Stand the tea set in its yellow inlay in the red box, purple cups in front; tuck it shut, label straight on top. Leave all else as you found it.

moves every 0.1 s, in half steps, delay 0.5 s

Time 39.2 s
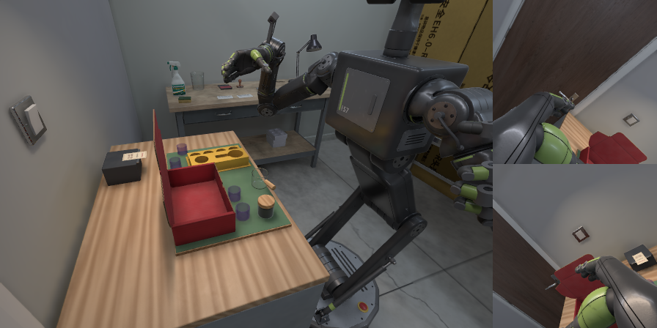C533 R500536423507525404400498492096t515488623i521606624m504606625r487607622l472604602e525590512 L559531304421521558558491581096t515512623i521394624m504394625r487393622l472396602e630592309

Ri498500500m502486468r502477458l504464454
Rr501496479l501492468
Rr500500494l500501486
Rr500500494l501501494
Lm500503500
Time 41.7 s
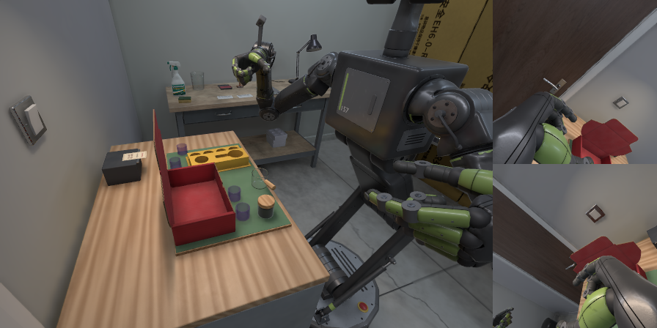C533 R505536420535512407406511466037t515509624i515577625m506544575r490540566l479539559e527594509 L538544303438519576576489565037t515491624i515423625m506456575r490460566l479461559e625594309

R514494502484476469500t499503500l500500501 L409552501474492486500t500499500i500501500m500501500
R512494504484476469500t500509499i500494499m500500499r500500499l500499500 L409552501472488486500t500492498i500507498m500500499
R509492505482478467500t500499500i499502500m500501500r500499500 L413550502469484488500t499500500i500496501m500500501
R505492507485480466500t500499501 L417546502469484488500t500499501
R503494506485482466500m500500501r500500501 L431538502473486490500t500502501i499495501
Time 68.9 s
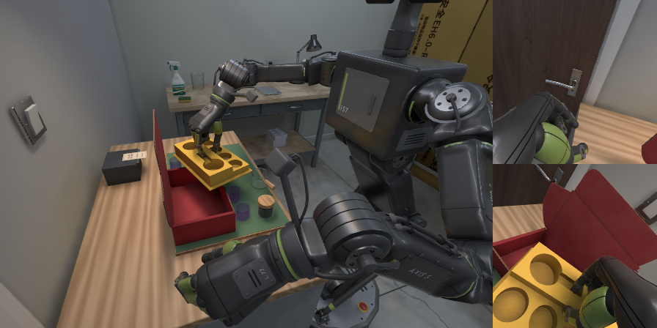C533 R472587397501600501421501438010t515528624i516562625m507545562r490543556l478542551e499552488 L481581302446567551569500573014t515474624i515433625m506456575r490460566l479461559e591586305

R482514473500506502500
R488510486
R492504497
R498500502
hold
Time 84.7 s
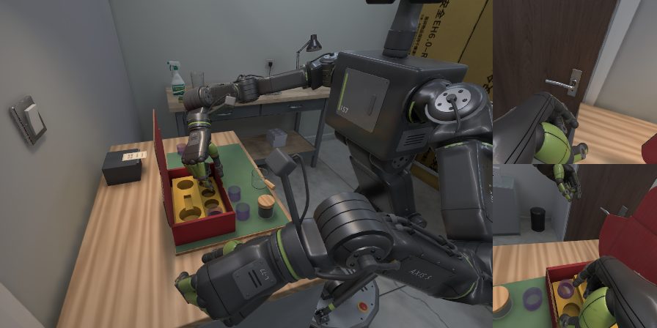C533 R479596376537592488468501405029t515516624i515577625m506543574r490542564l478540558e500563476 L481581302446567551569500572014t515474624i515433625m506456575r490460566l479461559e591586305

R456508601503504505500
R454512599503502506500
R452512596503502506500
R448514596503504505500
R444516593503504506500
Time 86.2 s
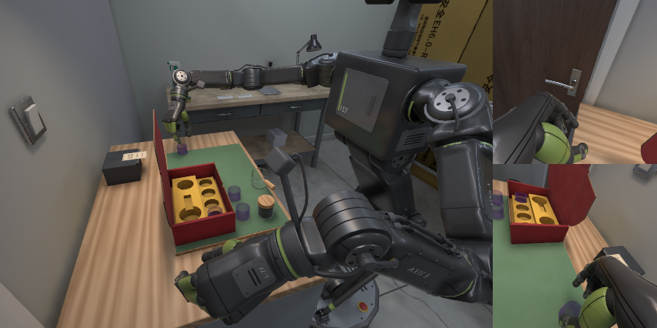C533 R438605455521597491459500409029t515516624i515577625m506543574r490540566l479539560e506560506 L481581302446567551569500573014t515474624i515433625m506456575r490460566l479461559e591586305

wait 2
R504498499
R505498497
hold
R502498500
hold
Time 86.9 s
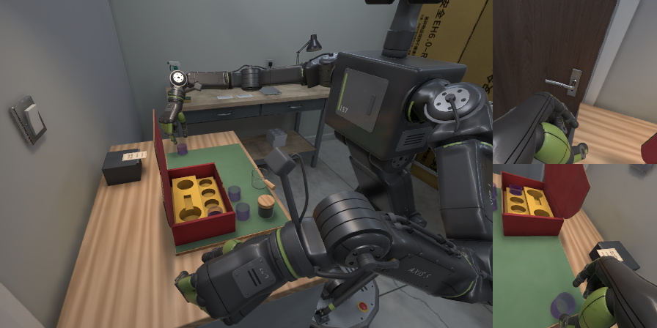C533 R435606457520598492458501409029t515516624i515577625m506543574r490540566l479539560e505560503 L481581302446567551569500573014t515474624i515433625m506456575r490460566l479461559e591586305

R502498500
R502506500
R504516501
R504528501
R502532500
R502526500
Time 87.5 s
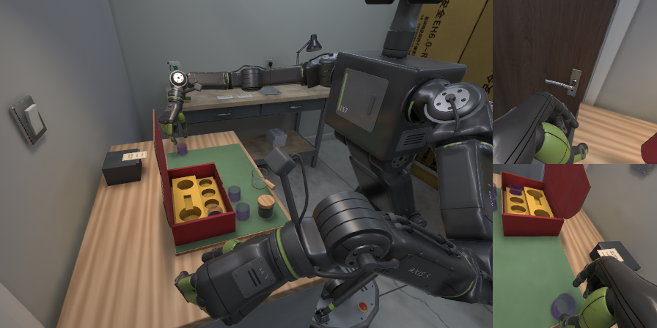C533 R435606457520598492458501409029t515516624i515577625m506543574r490540566l479539560e505560503 L481581302446567551569500573014t515474624i515433625m506456575r490460566l479461559e591586305

R502518500
R502508500
hold
hold
Rt500505500i500496500
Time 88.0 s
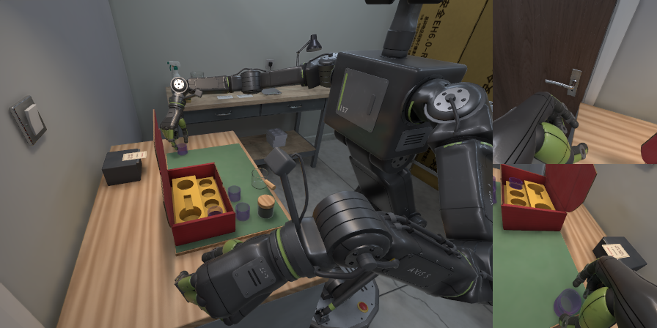C533 R435613457520598492458501409029t515516624i515577625m506543574r490540566l479539560e505563502 L481581302446567551569500573014t515474624i515433625m506456575r490460566l479461559e591586305

hold
Ri500496500
Rt500504500i500496500
Ri500496500
Rt499500500i499500500
Rt500506499i500494499m500500499r500500499l500500499
Rt501513497i501487497m500500497r500500497l501500497
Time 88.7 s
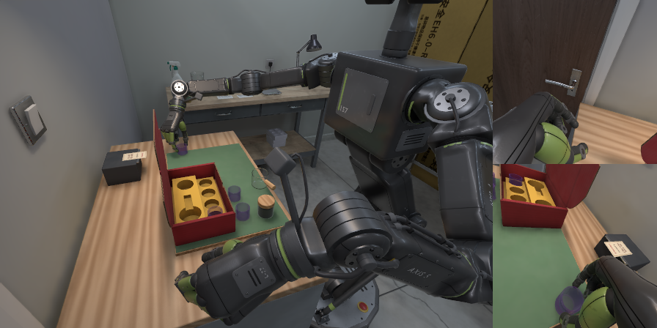C533 R435615457520598492458501409025t515519624i515575625m506543574r490540566l479539560e505564501 L481581302446567551569500573014t515474624i515433625m506456575r490460566l479461559e591586305

R504494501t501517496i502484496
R504482501m500500497r500500497l501501497
R505466497t501517496i502483496m500500497r500500497l501500497
R508444487m500500497
R516426476m500500497r500500497l500500498
R524424457500498500500m500500497l500500498
R533434438m500500497r500501497l500500498e495474503
R539452423500496500500
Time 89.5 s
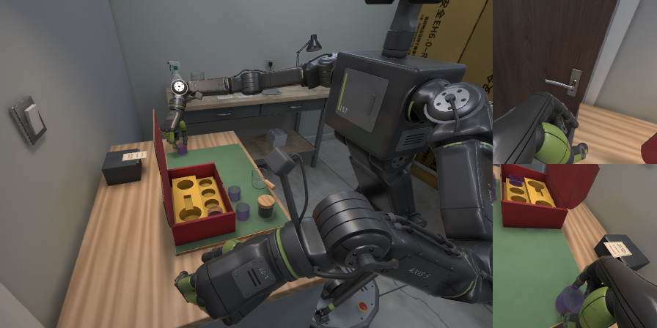C533 R435614457520598492458501409020t515523624i515571625m506543571r490540563l479539557e506563502 L481581302446567551569500573014t515474624i515433625m506456575r490460566l479461559e591586305

R543466413500496500500m500501498r500501498l500501499
R545480409500496500500
R545488409500496500500
R547494408498496500500m500501499r500501499l500501499
R547498408498496500500
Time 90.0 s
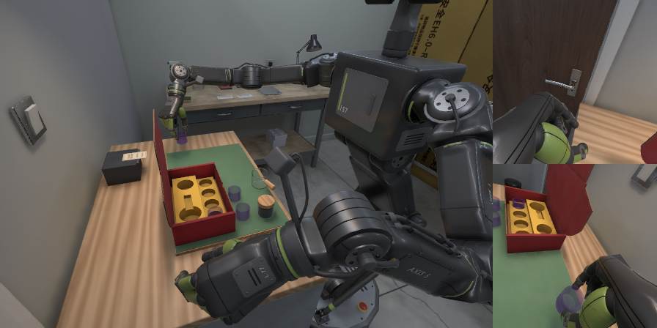C533 R439598449520598492459501409020t515523624i515571625m506544566r490540559l479539554e505557505 L481581302446567551569500572014t515474624i515433625m506456575r490460566l479461559e591586305

R545504409500496500500e486500458
R545506409500496500500r499501499l500501499
R545508409498496500500
R545514409498496500500
R545518411500496500500
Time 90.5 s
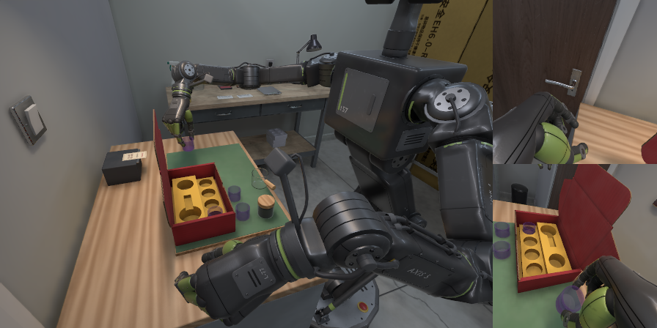C533 R452592422520598493463501407020t515523624i515571625m506545564r490541557l478540552e503558499 L481581302446567551569500573014t515474624i515433625m506456575r490460566l479461559e591586305

R544522415500496500500
R539528425500496500500e498510443
R533532436498496502500e499510449
R525532455
R516530476
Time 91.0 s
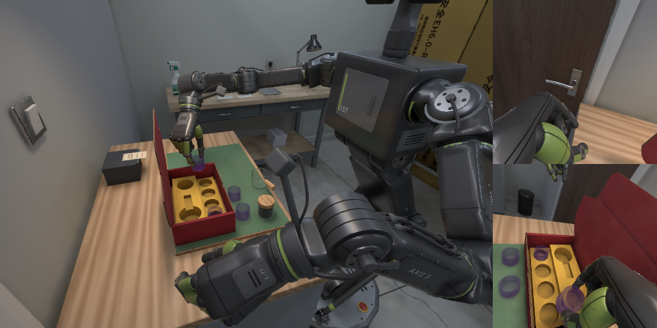C533 R463594399521598493466501406021t515523624i515571625m506545563r490542556l478542551e500559486 L481581302446567551569500573014t515474624i515433625m506456575r490460566l479461559e591586305

R507520491500500500500
R502510498
R502502502
hold
hold
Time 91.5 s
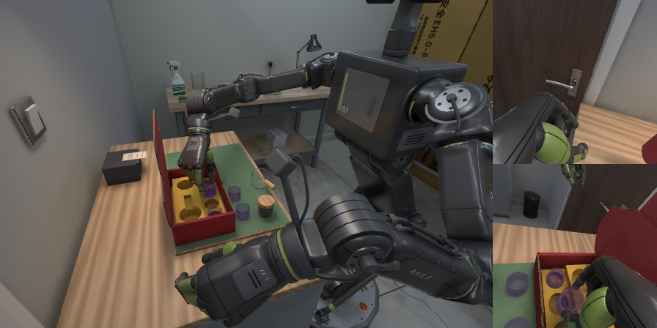C533 R474603377521598494470501405021t515523624i515571625m506545563r489542556l478542551e500562473 L481581301446567551569500573014t515474624i515433625m506456575r490460566l479461559e591586305

hold
hold
hold
R501496504
hold
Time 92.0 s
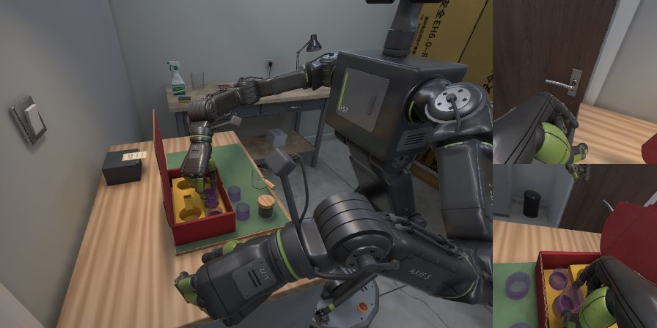C533 R475606375521598494470501405021t515523624i515571625m506545563r489542556l478542551e500564471 L481581302446567551569500573014t515474624i515433625m506456575r490460566l479461559e591586305

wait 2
R501502504
R503506505
R503510505
R504514503
R502520502
R502522502
R502518502
R502512502
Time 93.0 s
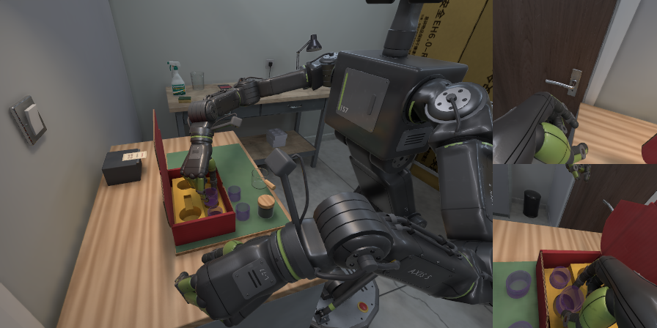C533 R475607376521598494470501405021t515523624i515571625m506545563r489542556l478542551e500565472 L481581302446567551569500573014t515474624i515433625m506456575r490460566l479461559e591586305

hold
hold
hold
hold
hold
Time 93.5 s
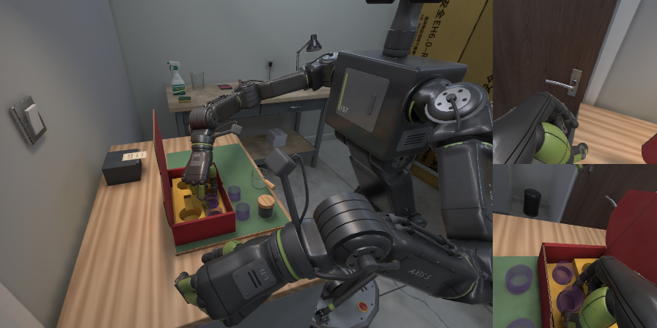C533 R475613376521598494470501405021t515523624i515571625m506545563r489542556l478542551e501567471 L481581302446567551569500573014t515474624i515433625m506456575r490460566l479461559e591586305

R502500502
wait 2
Rt501513498i502488498r500501500
Rt500504499i501496499r500501500
Rt500499500i500501500r500499500
Rt500497500i500503500r500499500
Rt500496500i500504500
hold
Rt500497500m500499503r500499502l500499501
Ri500501500m500498507r500499506l500499503
Rm500498508r500500505l501498506
R501488504500498500500i500501500m500500506r500500503l501500504
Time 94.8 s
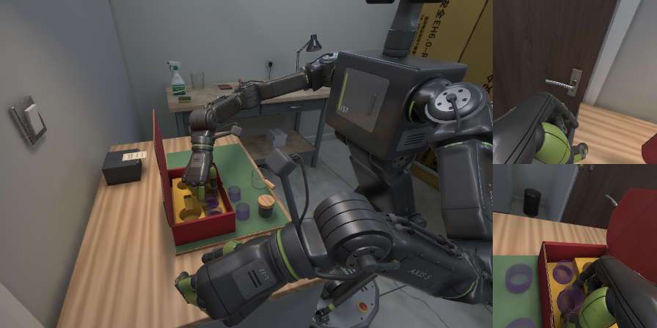C533 R475614376521598494470501405024t515521624i515573625m506545563r490542556l478542551e501568471 L481581302446567551569500573014t515474624i515433625m506456575r490460566l479461559e591586305

R501478504m500500504r500500502l501500502
R502466502500492502500m500500503r500500502l500500502
R504458501497484504500m500500502r500500502
R508458499497474506500r500500502
R512462500499466506500r500500502l500500502
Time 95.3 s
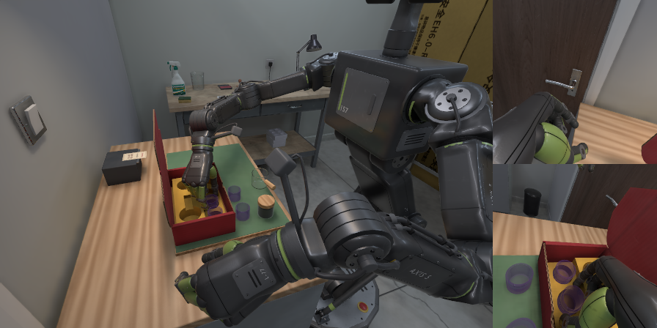C533 R475614376521598494470501405028t515517624i515577625m506543570r490541561l478540555e501568471 L481581302446567551569500573014t515474624i515433625m506456575r490460566l479461559e591586305

R519466497499464506500t500499500r500500502
R525474493497464508500l501500501
R533482493497464508500r500499501
R535488493499464506500l501499501
R538496491499464506500e501494476
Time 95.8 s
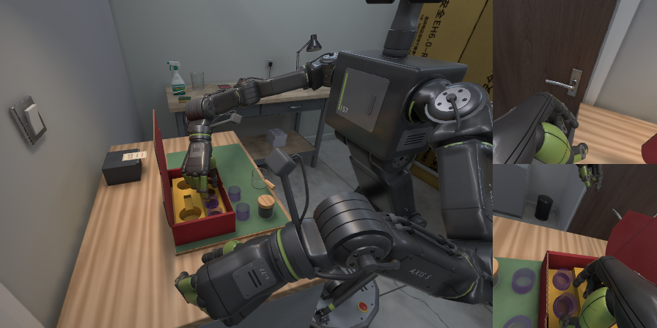C533 R476605376518598496485499401029t515517624i515577625m506543574r490541564l478540558e500565470 L481581302446567551569500573014t515474624i515433625m506456575r490460566l479461559e591586305

R540500491499464508500
R539504493499464508500
R537506493497464506500
R535510493497464506500
R535512493499464506500
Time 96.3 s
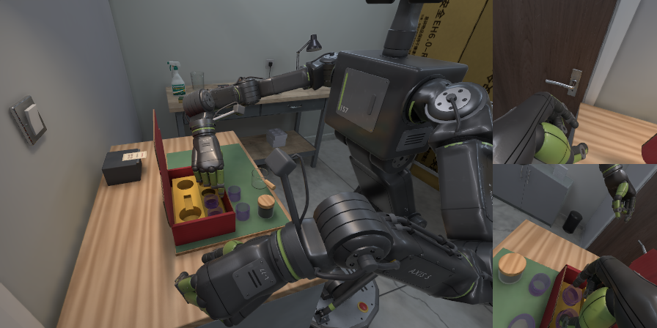C533 R484599373513599500520497402029t515516624i515577625m506543574r490540566l479539560e500563465 L481581302446567551569500573014t515474624i515433625m506456575r490460566l479461559e591586305

R533516495499464506500
R527520496499468506500
R516516498499476506500
R508510501499486504500
R504504503500494502500
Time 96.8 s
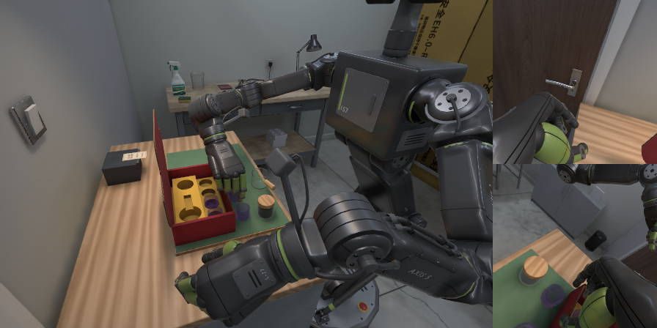C533 R493602371505600501553498415029t515516624i515577625m506543574r490540566l479539560e501563459 L481581302446567551569500573014t515474624i515433625m506456575r490460566l479461559e591586305

R503500505500498500500
hold
R502498502
hold
R502506502
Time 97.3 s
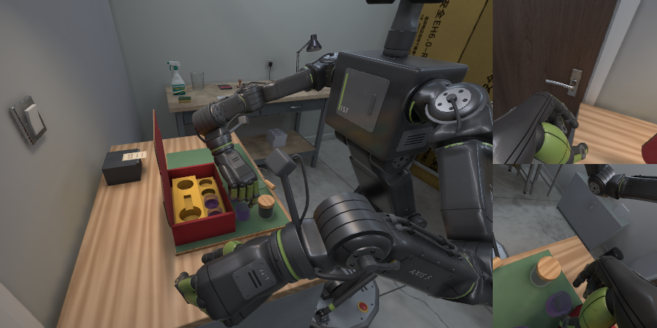C533 R498606369501600501571500429029t515516624i515577625m506543574r490540566l479539560e503565453 L481581302446567551569500573014t515474624i515433625m506456575r490460566l479461559e591586305

R502518502
R502528502
R502532502
R502526502
R502518502e502504498
R502508502
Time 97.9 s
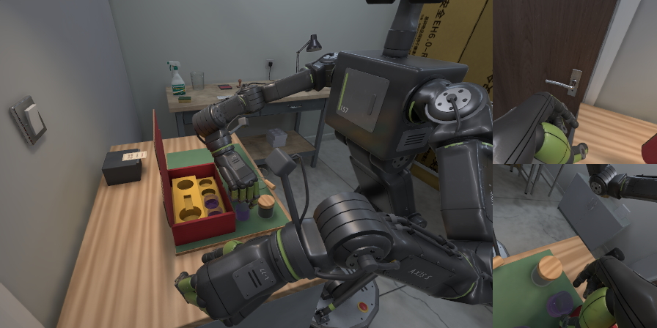C533 R498608369501600501571500430029t515516624i515577625m506543574r490540566l479539560e503565453 L481581302446567551569500572014t515474624i515433625m506456575r490460566l479461559e591586305

hold
hold
hold
hold
Rt500505500i500496500
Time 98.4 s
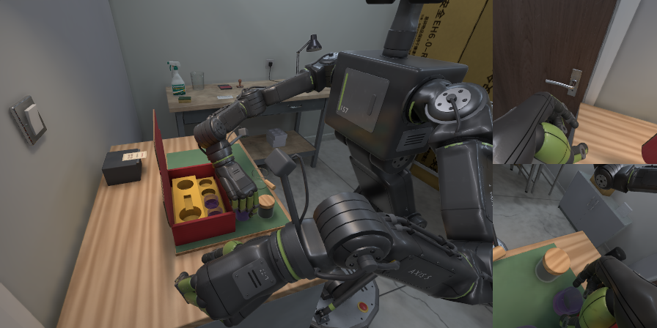C533 R498615369501600501571500430029t515516624i515577625m506543574r490540566l479539560e504569453 L481581302446567551569500573014t515474624i515433625m506456575r490460566l479461559e591586305

hold
Ri500496500
Rt500504500i500496500
hold
Rt500502500i500498500
Rt501508499i501492499m500500498r500500498l500500498
Rt502514497i502486497m500500497r500500497
R502492502498502500500t502516496i502484496m500500497r500500497l501500497
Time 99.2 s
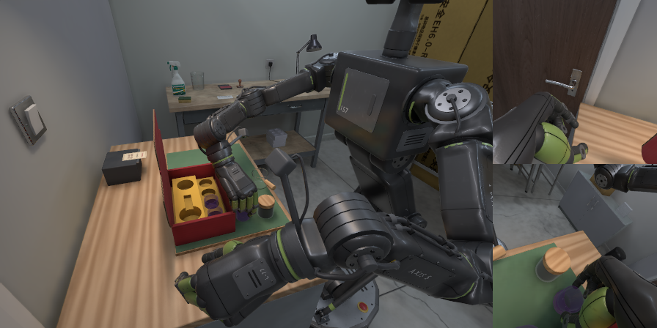C533 R498615369501600501571500430024t515520624i515574625m506543574r490540566l479539560e504568453 L481581302446567551569500573014t515474624i515433625m506456575r490460566l479461559e591586305

R502480502498508500500t501518496i502483496m500500497r500500497l501501497
R501460504500518500500m500500497r500500497
R499440504500528502500m500500497r500500497l500500498
R497426506500536502500t501517496m500500497r500500497l500500498
R497422508500538500500
R490422511500538500500m500500497r500501497l500501498e486458528
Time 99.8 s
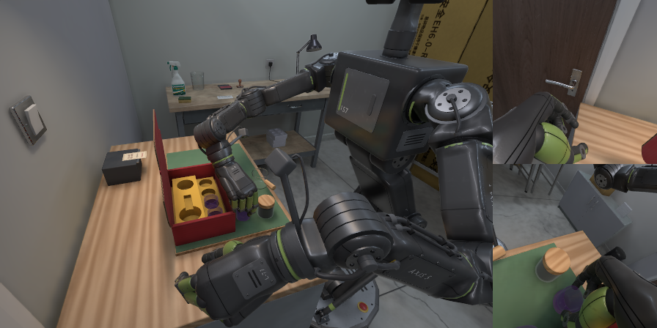C533 R498614369501600501571500429020t516522624i516572625m506544571r490540563l479539558e504568453 L481581302446567551569500573014t515474624i515433625m506456575r490460566l479461559e591586305

R482428516500538500500e488456531
R470442524500538498500
R457458534498538498500m500501498r500501499l500501498
R450484541500538500500
R445506543500538502500
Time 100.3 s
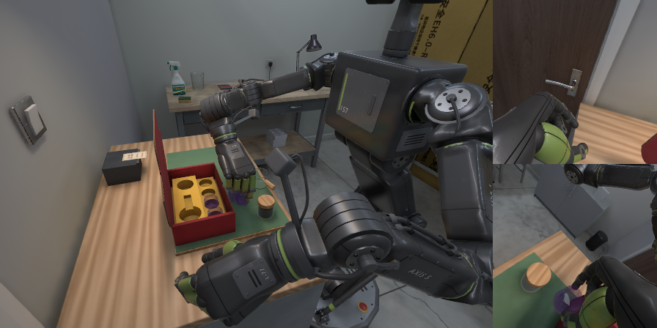C533 R497599370500600501549501413020t515523624i515572625m506544567r490540559l479540554e501562460 L481581302446567551569500572014t515474624i515433625m506456575r490460566l479461559e591586305

R448526541500538500500r500501499
R450540539500538500500
R457550534500538500500
R464554529500538500500
R473554522500534502500
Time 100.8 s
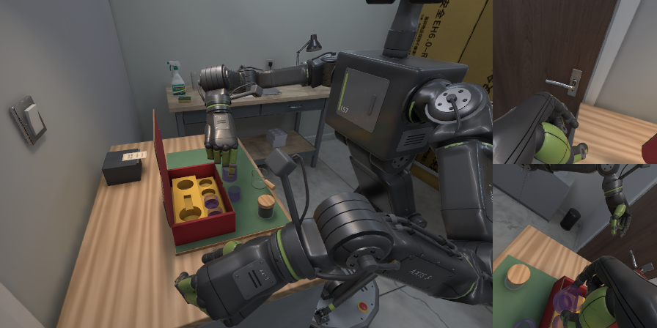C533 R489586376501600501518500402020t515523624i515572625m506544564r490541557l478541552e498555471 L481581302446567551569500573014t515474624i515433625m506456575r490460566l479461559e591586305

R484548516500526502500
R492536511500520500500e503510506
R499520506500512500500
R502506502
hold
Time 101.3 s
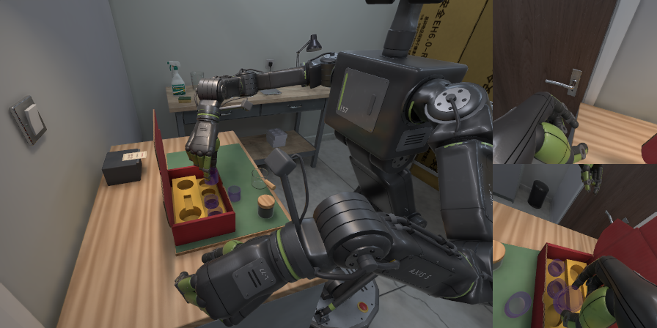C533 R474598386502600501478501403020t515523624i515572625m506545563r490542556l478541551e499560481 L481581302446567551569500572014t515474624i515433625m506456575r490460566l479461559e591586305

R502498502
hold
hold
R502502502
R502506502
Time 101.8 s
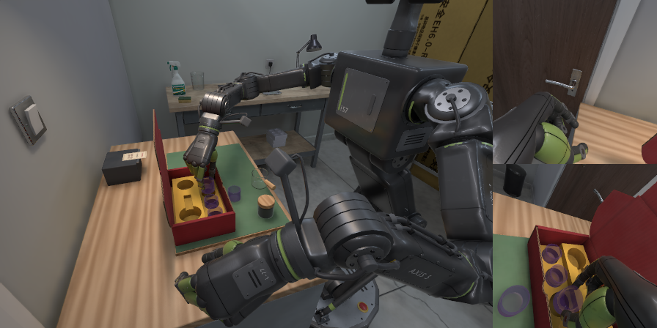C533 R471606388501600500462501407020t515523624i515572625m506545563r490542556l478541551e500563483 L481581302446567551569500573014t515474624i515433625m506456575r490460566l479461559e591586305

R503510505
R501512504
R502518502
R502522502
R502518502
R502512502
hold
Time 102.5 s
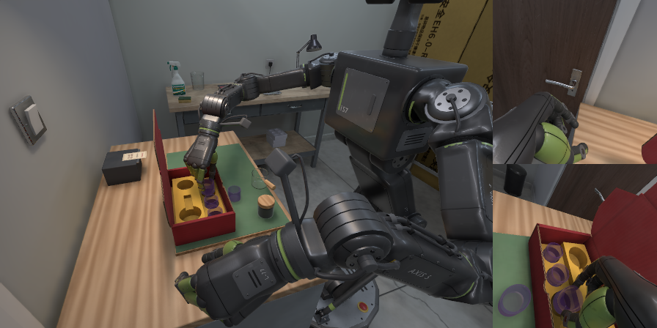C533 R472608388501600501463501407020t515523624i515572625m506545563r490542556l478541551e501563483 L481581302446567551569500573014t515474624i515433625m506456575r490460566l479461559e591586305

R501500504500502500500
hold
hold
Rt500512497i501487497r500501500
Rt500504499i500496499
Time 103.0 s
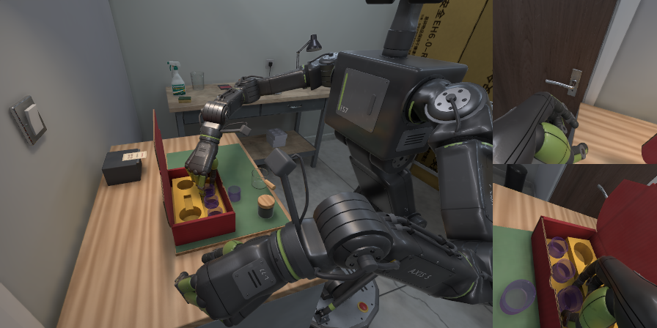C533 R472613388501600500463501407020t515522624i515571625m506545563r490542556l478541551e501566483 L481581302446567551569500573014t515474624i515433625m506456575r490460566l479461559e591586305

Rt500499500i500501500r500499500
Rt500497500i500503500r500499500
Rt500496500i500504500
hold
Rt500497500i500501500m500500502r500500501l500499501
Rm500499504r500499502l500499502
R502496500
R502488500r500499502
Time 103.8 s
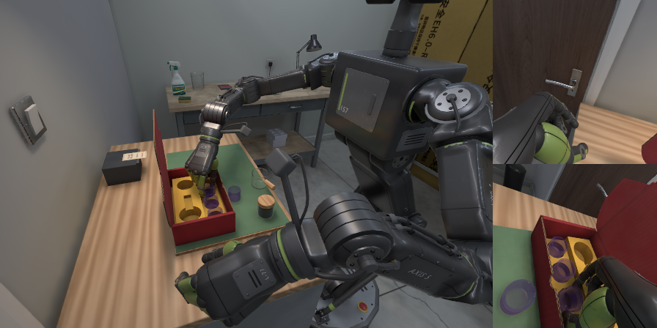C533 R472613388501600501462501408024t515521624i515574625m506545563r490542556l478541551e501566483 L481581302446567551569500573014t515474624i515433625m506456575r490460566l479461559e591586305

R502478502500498502500i500501500m500500502r500500502l501500502
R506460501499492506500m500500504r500500502l500500503
R514448500499486508500m500500505r500500502l500499503
R529446494500478512500m500500505r500500502l500500503
R544454488500472516500
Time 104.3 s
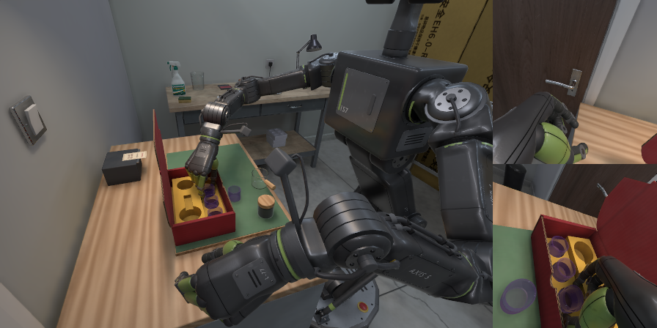C533 R472614388501600501462501408028t515517624i515576625m506544567r491541558l478540552e501566483 L481581302446567551569500572014t515474624i515433625m506456575r490460566l479461559e591586305

R557466482500468516500r499500502l501500502
R565476481500468516500m500500501l500500502
R570486479499468518500r500500502e497492492
R572494480499468518500r500500502l500500501e497494490
R574498478500468516500r500500502
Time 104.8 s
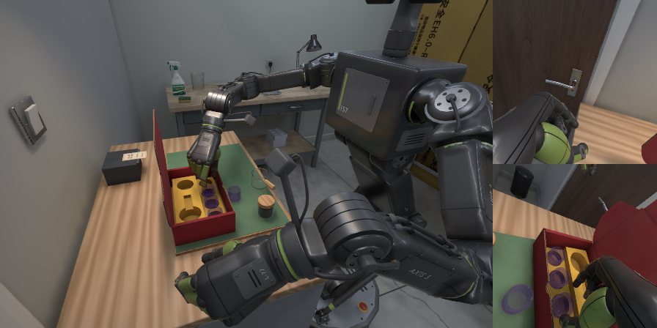C533 R474603387495600500472499404028t515517624i515577625m506543572r491541561l478540556e500562484 L481581302446567551569500572014t515474624i515433625m506456575r490460566l479461559e591586305

R574500478500468516500r500500502
R572504480500468516500l501499501
R569508481500468516500
R563514483500468516500
R555516485500472514500
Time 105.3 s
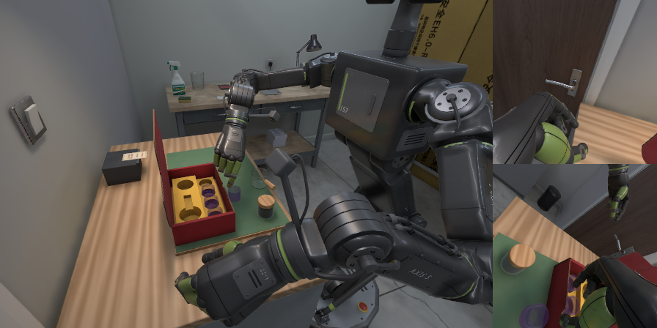C533 R491598381479598496503496400028t515517624i515577625m506543574r490541564l478540559e500560482 L481581302446567551569500573014t515474624i515433625m506456575r490460566l479461559e591586305

R538516491499482510500
R521512497499488506500
R508506501
hold
hold
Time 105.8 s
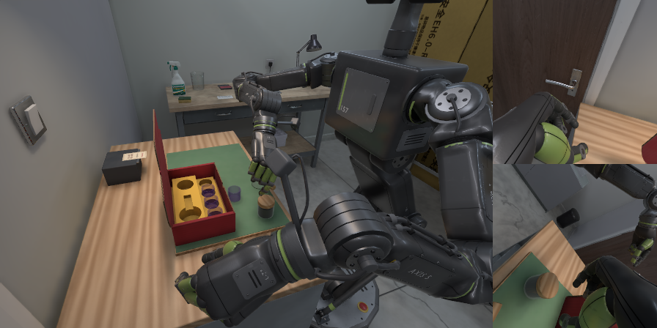C533 R510600375466593487533499406028t515517624i515577625m506543574r490541566l479539560e500561476 L481581302446567551569500573014t515474624i515433625m506456575r490460566l479461559e591586305

hold
R502502502t500494500i500506500
R502508502
R502516502
R501520504
R501524504
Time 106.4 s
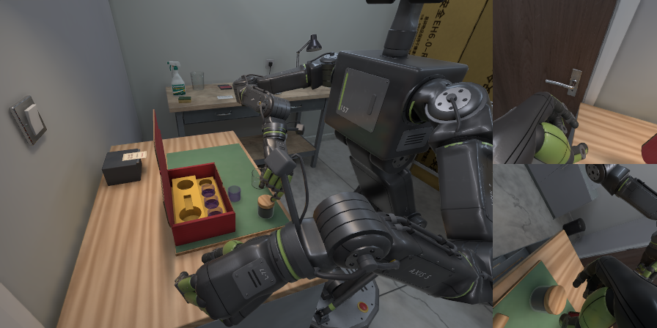C533 R515603373463591483543501410028t515517624i515577625m506543574r490541566l479539560e500563474 L481581302446567551569500573014t515474624i515433625m506456575r490460566l479461559e591586305

R500526502
R500520502
R502512502
R502504502
hold
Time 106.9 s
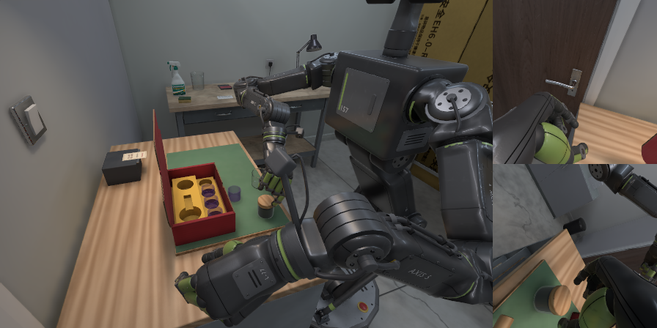C533 R515606373463591483543501410037t515511624i515582625m506543574r490541566l479539560e500565475 L481581302446567551569500573014t515474624i515433625m506456575r490460566l479461559e591586305

R502498502
hold
Rt500506500i500495500
hold
Ri500495500
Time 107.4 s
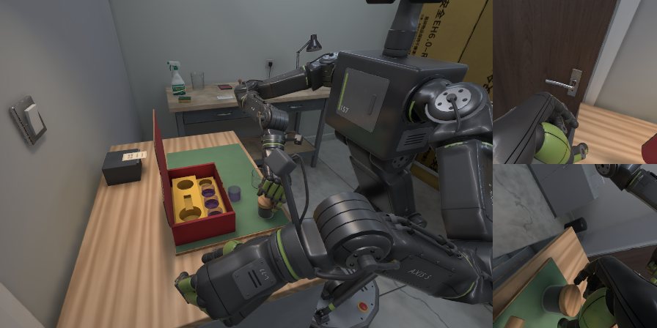C533 R515611373463591483543501410037t515511624i515582625m506543574r490541566l479539560e501568475 L481581302446567551569500573014t515474624i515433625m506456575r490460566l479461559e591586305

Rt500504500i500495500
hold
Rt500499500i500496500
Rt501507499i501493499m500500499r500500499l500500499
Rt502516498i502485498m500500497r500500497l500500497
R502496502t502524495i502479495l501500497
R499484504i502480495m500500497r500500497
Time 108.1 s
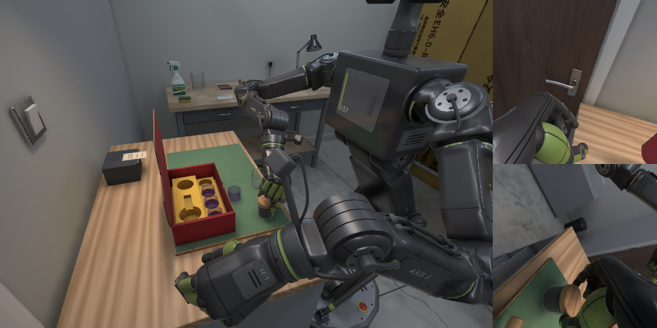C533 R515611373463591483543501410029t515516624i515576625m506543574r490541566l479539560e501568475 L481581302446567551569500573014t515474624i515433625m506456575r490460566l479461559e591586305

R495468505498502500500t502524494i503477494m500500497r500500497l501501497
R481444509m500500497
R466428515500504500500m500500497r500500497l500500498
R442430522500506500500t502523495i502477494m500500497r500500497l500500498
R421442527500506500500
R409458532500506500500m500500497r500501498l500501498e497464534
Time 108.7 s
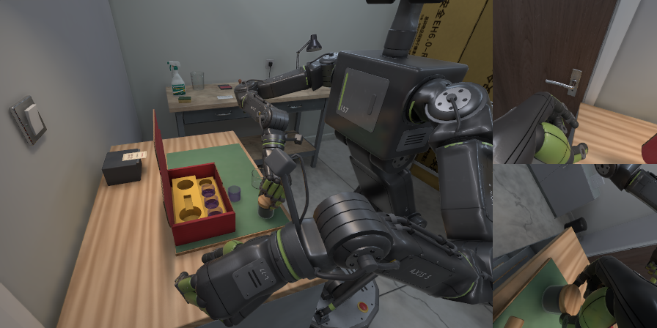C533 R515611373463591483543501410025t515518624i515574625m506543571r490540563l479539557e501567475 L481581302446567551569500573014t515474624i515433625m506456575r490460566l479461559e591586305

R404470535
R400480536500504502500
R400488536500506502500m500501498r499501499l500501499
R400496534500506500500
R402504535500506500500
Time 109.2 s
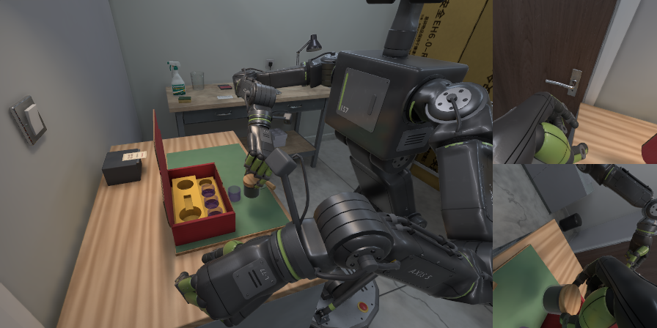C533 R502594377462591484539500408025t515519624i515574625m506544566r490540558l479540553e499557480 L481581302446567551569500573014t515474624i515433625m506456575r490460566l479461559e591586305

R408512534500506502500r500501499
R421522529
R445528520500504500500
R468530514
R487520508500502502500
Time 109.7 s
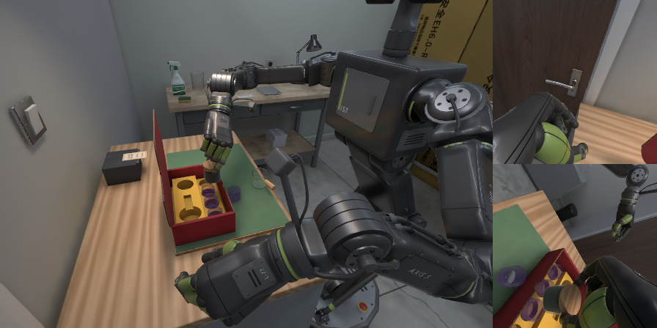C533 R474590386462591486534500406026t515519624i515574625m506544563r490542557l478541551e499554487 L481581302446567551569500573014t515474624i515433625m506456575r490460566l479461559e591586305

R497510504
R502504502
hold
hold
hold
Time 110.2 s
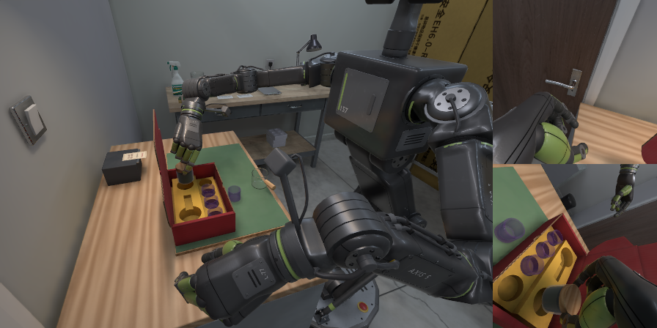C533 R455597392461591487531500405026t515519624i515574625m506545563r490543556l478541551e500558485 L481581302446567551569500573014t515474624i515433625m506456575r490460566l479461559e591586305

hold
hold
R502494502
hold
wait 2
R504502503
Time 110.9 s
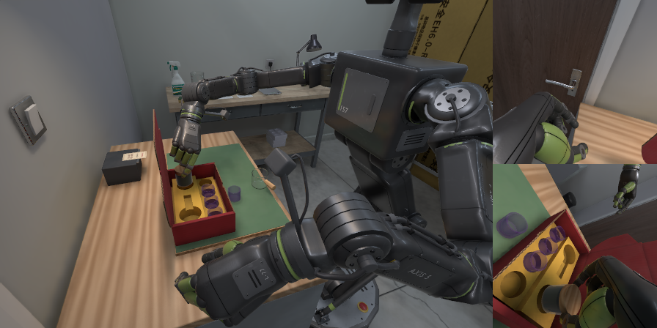C533 R454599392460591487530500405026t515519624i515574625m506545563r490543556l478541551e500559486 L481581302446567551569500573014t515474624i515433625m506456575r490460566l479461559e591586305

R504506503
R502510502
R502514502
R504520503
R501526504e500504498
R502528502e501508496
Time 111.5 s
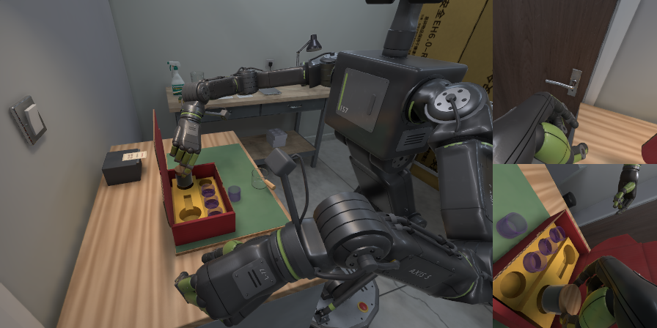C533 R454599392460591487530500405026t515519624i515574625m506545563r490543556l478541551e500559486 L481581302446567551569500573014t515474624i515433625m506456575r490460566l479461559e591586305

R502526502500500500500
R504522503
R502514502
hold
hold
